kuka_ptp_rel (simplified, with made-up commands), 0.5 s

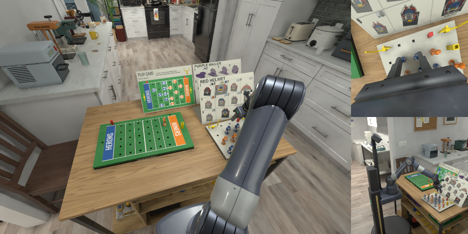R joints 44 48 68 20 51 -59, 526 -373 130, 36 2 -93, 7 -100 0, 44. Torso joints 476. Base. Head -14 44. Camera 21 131 726, 70 -18 -69, -25 -97 0

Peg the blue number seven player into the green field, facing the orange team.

PTP_REL {A1 1.79, A2 2.80, A3 -2.24, A4 0.08, A5 0.26, A6 -2.01}
